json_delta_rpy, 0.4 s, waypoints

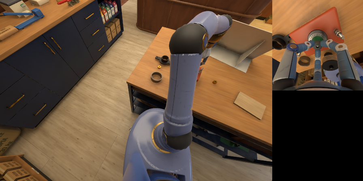R 519 -149 123, 0 0 -100, -99 -17 0, 19, tips 0 -18 145, 15 8 145, -15 9 145. Base. Head 8 62. Camera 4 160 627, 47 6 -88, 14 -99 0

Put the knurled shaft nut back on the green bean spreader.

{"arm": {"position": {"x": -0.4, "y": -0.5, "z": -0.1}, "rotation": {"roll": 0.0, "pitch": 0.0, "yaw": 14.1}, "grip": 0.16, "thumb": {"thumb_x": 0.0, "thumb_y": -2.2, "thumb_z": 0.5}, "index": {"index_x": 2.6, "index_y": 1.1, "index_z": 0.4}, "middle": {"middle_x": -1.2, "middle_y": 1.0, "middle_z": 0.1}}, "base": {"forward": 0.0, "left": -0.5, "turn_left": 0.0}, "head": {"pan": -0.2, "tilt": 0.0}}
